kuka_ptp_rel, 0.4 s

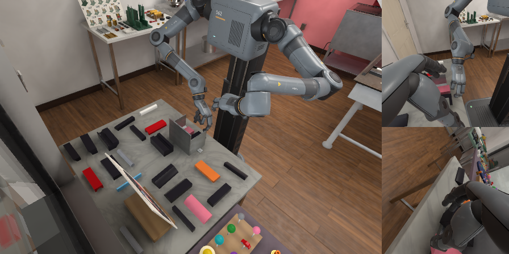R joints 43 36 -98 112 5 -39 23, 342 84 62, 31 -1 -95, 2 100 -1, 64, tips 17 7 124, 27 87 125, 6 87 124, -13 40 66. L joints 11 68 -3 110 123 -97 -36, 393 276 313, -48 -16 -86, -19 98 -8, 96, tips 17 13 122, 29 -106 123, 6 -107 125, -18 -107 121. Torso joints 854. Base. Camera 996 636 854, -52 -50 -69, -73 68 6

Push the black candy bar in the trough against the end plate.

R: PTP_REL {A1 -3.07, A2 0.08, A3 5.41, A4 1.58, A5 0.16, A6 -7.56, A7 7.22}
R: GRIP(63.4)
L: PTP_REL {A1 -0.10, A2 0.04, A3 0.09, A4 0.04, A5 0.04, A6 0.00, A7 -0.04}
